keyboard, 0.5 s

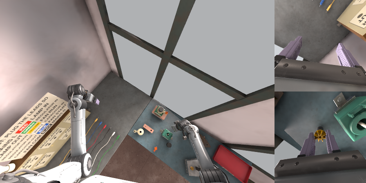R 332 1046 69, 0 100 0, -91 0 -42, 31. L -331 783 227, 0 100 0, -99 0 16, 94. Base. Camera 1098, 0 93 36, 100 0 0

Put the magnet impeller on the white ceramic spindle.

R> a2 r40 s2 x5
